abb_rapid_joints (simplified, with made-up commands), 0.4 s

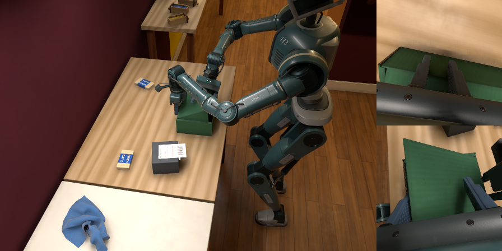R joints 69 14 -84 97 -117 51 -13, 441 142 122, 19 64 -74, 97 1 26, 81. L joints 59 19 -54 71 53 -100 -141, 557 143 71, 2 0 -100, 1 -100 0, 30. Torso joints 401. Base. Camera 273 1329 1147, 14 -70 -70, -98 -17 -2
T_ROB_R: MoveAbsJ [69.0,14.0,-84.1,96.6,-116.8,51.2,-13.0], v10, fine, tool0;
T_ROB_R: g_MoveTo 80.6;
T_ROB_L: MoveAbsJ [59.2,19.4,-54.1,71.2,53.3,-99.9,-140.7], v10, fine, tool0;
T_ROB_L: g_MoveTo 30.1;
Set_torso [400.8];
Set_base [0.0,0.0,0.0];

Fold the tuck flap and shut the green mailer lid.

T_ROB_R: MoveAbsJ [68.8,14.2,-83.8,95.7,-115.0,50.8,-14.3], v10, fine, tool0;
T_ROB_R: g_MoveTo 85.7;
T_ROB_L: MoveAbsJ [59.3,20.2,-53.3,73.1,52.5,-100.0,-137.3], v30, fine, tool0;
T_ROB_L: g_MoveTo 43.3;
Set_base [0.1,0.1,0.0];
